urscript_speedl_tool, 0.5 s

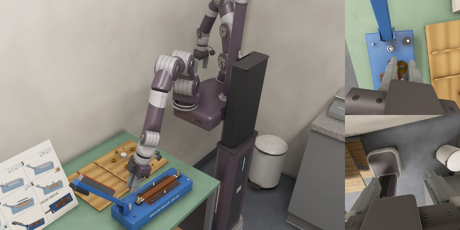R 207 874 2011, 0 100 0, 63 0 77, 94. L -112 987 1080, -28 94 -17, -52 -1 85, 22. Base. Camera 1127, 2 51 86, 100 -5 0

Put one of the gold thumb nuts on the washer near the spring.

speedl(in_tool([-0.001, 0.000, 0.000, 0.00, 0.00, 0.00]), a=5) # right
rq_move(0) # right
speedl(in_tool([-0.028, -0.030, 0.001, 0.00, 0.02, 0.01]), a=5) # left
rq_move(206) # left
set_base([0.000, 0.000, 0.000])
